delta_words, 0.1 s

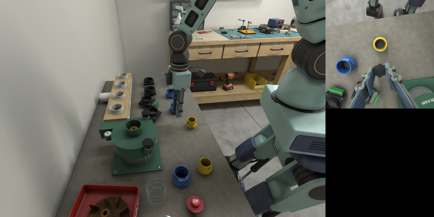R 55 414 583, -1 100 -1, 23 0 -97, 29. Base. Camera 505, -1 57 82, 100 2 0

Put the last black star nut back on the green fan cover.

R left 16 up 50 near 11 ccw 23 close 29 B500500500
